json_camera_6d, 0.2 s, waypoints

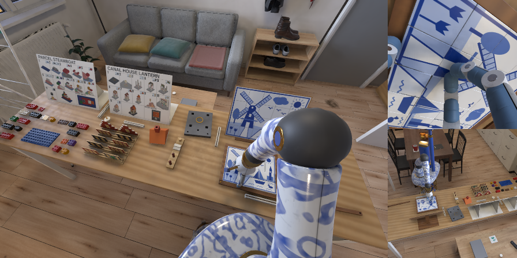R 232 207 780, 4 48 88, 25 -86 45, 42, tips 0 -73 147, 6 2 146, -7 2 146. Base. Head 45 54. Camera 789, 0 -59 -81
{"arm": {"position": [0.232, 0.207, 0.780], "rotation": [-0.969, -0.200, 0.148, 0.246, -0.857, 0.453], "gripper": 0.042, "thumb": [0.000, -0.073, 0.147], "index": [0.006, 0.002, 0.146], "middle": [-0.007, 0.002, 0.146]}, "base": [0.000, 0.000, 0.000], "head": [0.785, 0.936]}

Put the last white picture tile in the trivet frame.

{"arm": {"position": [0.232, 0.210, 0.776], "rotation": [-0.969, -0.200, 0.147, 0.246, -0.858, 0.451], "gripper": 0.026, "thumb": [0.000, -0.072, 0.146], "index": [0.003, 0.002, 0.144], "middle": [-0.005, 0.003, 0.145]}, "base": [0.000, 0.000, 0.000], "head": [0.785, 0.936]}
